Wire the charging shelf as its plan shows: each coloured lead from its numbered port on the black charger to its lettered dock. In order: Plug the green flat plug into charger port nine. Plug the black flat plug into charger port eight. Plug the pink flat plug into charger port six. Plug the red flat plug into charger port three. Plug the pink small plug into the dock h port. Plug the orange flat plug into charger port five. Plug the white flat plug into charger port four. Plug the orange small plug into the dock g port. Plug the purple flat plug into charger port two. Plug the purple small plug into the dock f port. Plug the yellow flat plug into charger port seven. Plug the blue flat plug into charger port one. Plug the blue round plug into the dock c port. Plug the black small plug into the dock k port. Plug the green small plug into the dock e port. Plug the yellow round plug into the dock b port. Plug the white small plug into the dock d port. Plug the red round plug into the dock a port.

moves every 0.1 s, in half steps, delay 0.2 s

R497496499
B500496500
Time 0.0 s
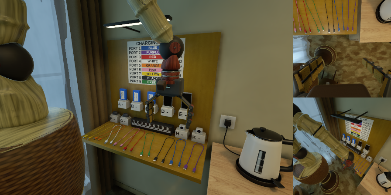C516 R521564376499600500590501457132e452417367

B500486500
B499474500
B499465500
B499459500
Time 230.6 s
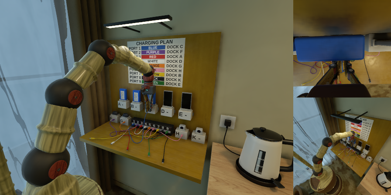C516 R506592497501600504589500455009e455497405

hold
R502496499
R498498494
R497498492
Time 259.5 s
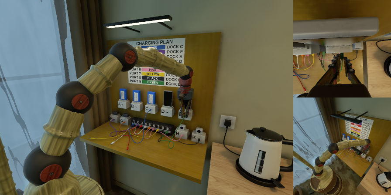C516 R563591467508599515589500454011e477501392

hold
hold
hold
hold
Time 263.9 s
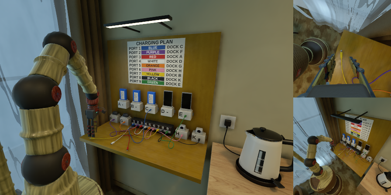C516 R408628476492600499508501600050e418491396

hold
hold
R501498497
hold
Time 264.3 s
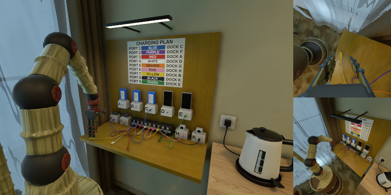C516 R408628476492600500508501600050e418491396

R502498496
hold
R502498496
hold
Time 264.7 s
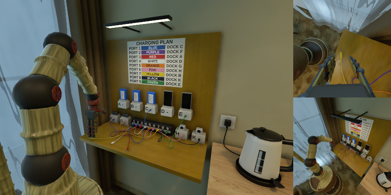C516 R408628476492600500508501600050e418491396

hold
R505516492502502499471
R507536489
R507540489
R504528495
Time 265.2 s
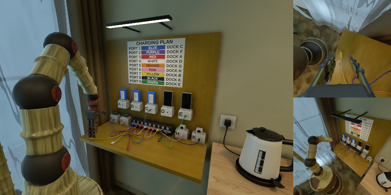C516 R409631475493600500509500600050e418492397

R502514496
hold
R501504497503500501500
R500504500503500501460
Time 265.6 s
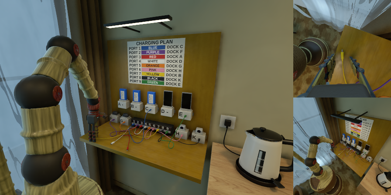C516 R409635474493600500509501600049e418494399

R501504502504500502460
R500506504504500502464
R501504502
hold
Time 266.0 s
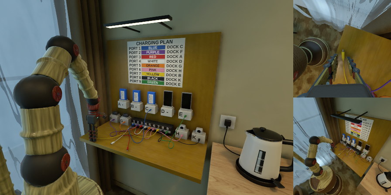C516 R410636474493600499510502599022e418494399

hold
hold
R500502500
hold
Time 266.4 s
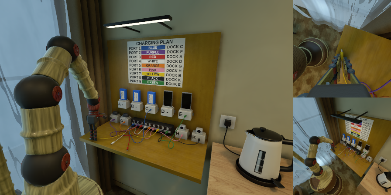C516 R410636474493600500510501599009e418494399

hold
R500472500
R503442501503502501500
R515420502502514499500
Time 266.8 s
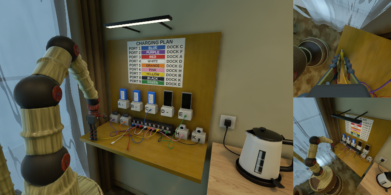C516 R410636474493600500510501599009e418494399

R533420503500530500500
R550434511498546501500
R560452516498558501500
R564462519500562500500
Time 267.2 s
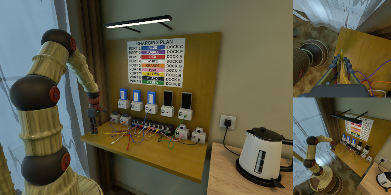C516 R413622475493600503521499598009e420488391

R563462517500562500500
R562460515500562500500
R563460517502562499500
R565462516501562497500
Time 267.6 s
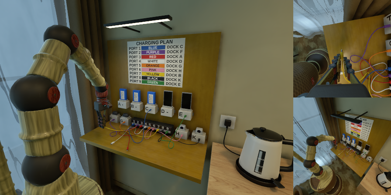C516 R426613479493600505561500579009e424486388

R565462516500560500500
R563462517500560500500
R562462515500562500500
R562460515502562499500
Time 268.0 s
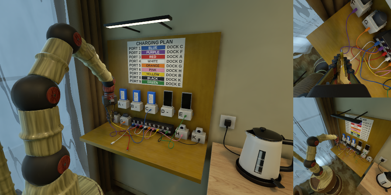C516 R440605483497600507590500543009e428485388

R565460516502562499500
R565462516500562500500
R564462519500560500500
R564468533500552500500
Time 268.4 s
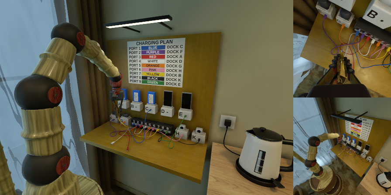C516 R455597488501600508600500492009e432485389

R562476549500542500500
R554488558499526498500
R540496560502510499500
R528498548
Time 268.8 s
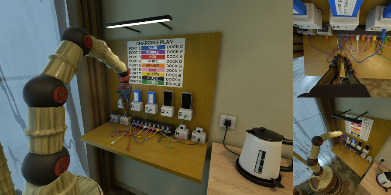C516 R467591495503600507591500459009e436488395

R519498533
R511496517
R505496504502500499500
hold
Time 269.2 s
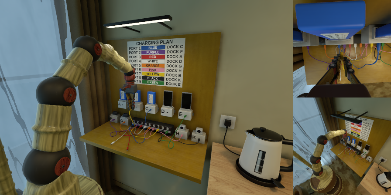C516 R474591507503600507589500455009e440494405

hold
hold
hold
hold
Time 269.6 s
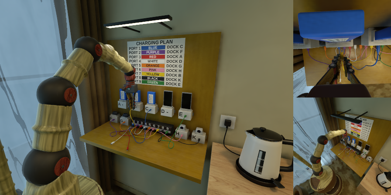C516 R474591507504600507589500455009e440493405

hold
R506498501498498501500
R509500506497496499500
R510500508497498499500
R506498506
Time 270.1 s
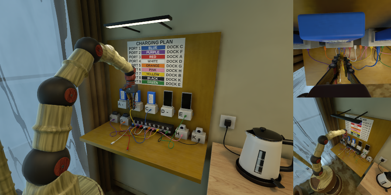C516 R475592508504600506590499456009e441495407

R504496502
R504496502
R505496504
R504496507500502500500
